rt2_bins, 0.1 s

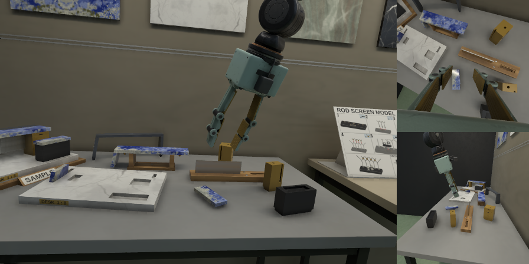R 467 -537 1012, 25 -27 -93, -95 -27 -17, 70. Camera 627 94 1151, -12 -97 -19, -99 11 7

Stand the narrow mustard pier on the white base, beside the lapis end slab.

0 109 128 129 124 130 129 153
